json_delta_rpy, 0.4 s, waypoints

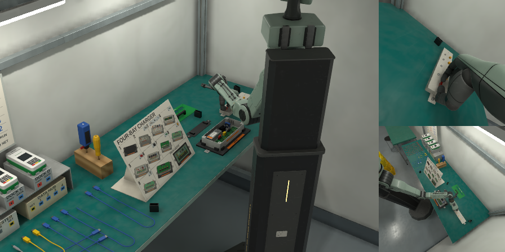R 695 110 28, 4 -4 -100, 73 -68 5, 4, tips 22 38 129, 24 70 131, 8 53 80, -13 50 72. Base. Camera -1705 514 1428, 85 -7 -53, -8 -100 0

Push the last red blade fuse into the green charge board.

{"arm": {"position": {"x": -1.4, "y": 0.0, "z": 23.6}, "rotation": {"roll": 0.0, "pitch": 0.1, "yaw": 0.0}, "grip": 0.00, "thumb": {"thumb_x": 1.0, "thumb_y": 12.1, "thumb_z": -4.9}, "index": {"index_x": 2.0, "index_y": -11.0, "index_z": -5.8}, "middle": {"middle_x": 0.0, "middle_y": 1.0, "middle_z": -2.4}, "ring": {"ring_x": 0.0, "ring_y": 1.2, "ring_z": -2.4}}, "base": {"forward": 0.1, "left": 0.0, "turn_left": 0.0}}
